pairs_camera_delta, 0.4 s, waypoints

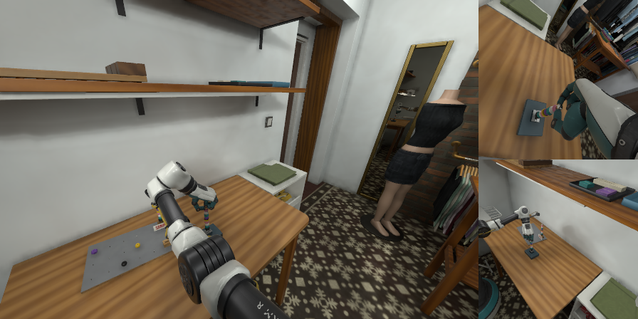R -134 206 681, -3 92 40, 91 -14 38, 3, tips 17 34 106, 18 58 108, 6 45 62, -10 42 56, -22 42 51. Base. Camera 628, 3 -92 -40

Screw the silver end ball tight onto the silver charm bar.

position x=+1 y=+1 z=+2 rotation rx=+1.1 ry=-27.0 rz=-11.6 grip=+7 thumb thumb_x=+0 thumb_y=-5 thumb_z=+0 index index_x=+0 index_y=+4 index_z=+0 middle middle_x=+0 middle_y=+0 middle_z=+0 ring ring_x=+0 ring_y=+0 ring_z=+0 little little_x=+1 little_y=-1 little_z=+1 | base forward=+0 left=+0 turn_left=+0.0
